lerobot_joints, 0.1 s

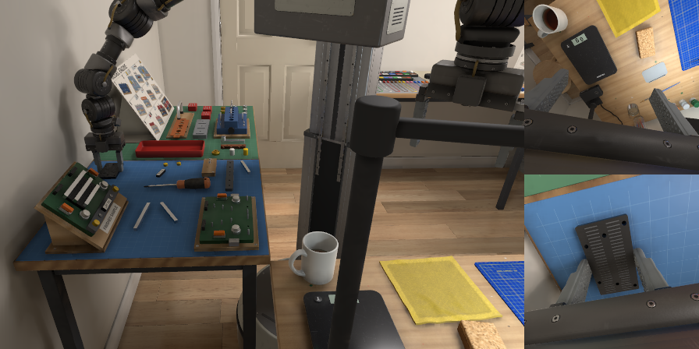R joints 46 59 -95 63 -42 -2 54, 384 -578 14, 0 0 -100, -65 76 0, 57. L joints -42 132 17 127 -46 6 152, 398 412 363, 0 0 -100, 0 100 0, 110. Torso joints 927. Camera 998 479 590, -72 -51 -47, -59 81 2
{"right_j1.pos": 45.8, "right_j2.pos": 58.7, "right_j3.pos": -94.5, "right_j4.pos": 63.2, "right_j5.pos": -42.0, "right_j6.pos": -1.7, "right_j7.pos": 54.3, "right_grip.pos": 52, "left_j1.pos": -42.4, "left_j2.pos": 132.5, "left_j3.pos": 17.2, "left_j4.pos": 126.8, "left_j5.pos": -46.4, "left_j6.pos": 6.3, "left_j7.pos": 151.7, "left_grip.pos": 100, "t1.pos": 927.1}

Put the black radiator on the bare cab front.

{"right_j1.pos": 45.9, "right_j2.pos": 58.9, "right_j3.pos": -94.6, "right_j4.pos": 63.4, "right_j5.pos": -42.1, "right_j6.pos": -1.7, "right_j7.pos": 53.8, "right_grip.pos": 43, "left_j1.pos": -42.4, "left_j2.pos": 132.5, "left_j3.pos": 17.2, "left_j4.pos": 126.8, "left_j5.pos": -46.4, "left_j6.pos": 6.3, "left_j7.pos": 151.8, "left_grip.pos": 100, "t1.pos": 927.0}
